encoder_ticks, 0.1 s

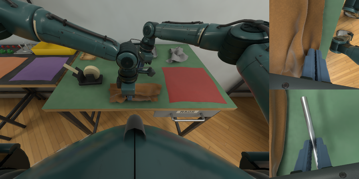R joints 97 13 -105 62 116 -75 -64, 552 -24 870, -9 24 -97, 95 31 -1, 11. L joints 113 16 -114 112 104 -67 -2, 365 22 865, 1 0 -100, -100 1 -1, 1. Torso joints 303. Base. Head 0 50. Camera 106 0 1226, 64 0 -77, 0 -100 0
3156,2194,850,2755,3372,1195,1325,11,3329,2233,750,3319,3236,1287,2021,1,303,0,0,2048,2049,2616

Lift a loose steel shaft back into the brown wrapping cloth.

3174,2244,850,2810,3373,1195,1353,0,3339,2239,763,3312,3254,1270,2008,0,303,0,0,2048,2050,2616
